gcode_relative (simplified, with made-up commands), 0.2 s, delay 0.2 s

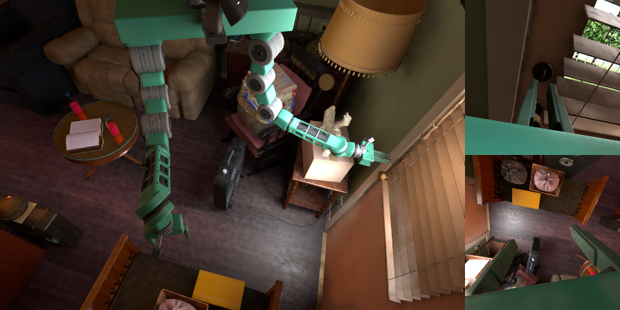R 618 -229 1210, 0 0 -100, 0 -100 0, 104. L 403 784 1130, 46 89 0, 89 -46 1, 18. Base. Camera 922 -98 2087, -57 13 -81, 19 98 3

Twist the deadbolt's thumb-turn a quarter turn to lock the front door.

T2 G91 G1 X-7.3 Y-14.0 Z-0.1 A-0.2 B0.1 C0.0 S57.2
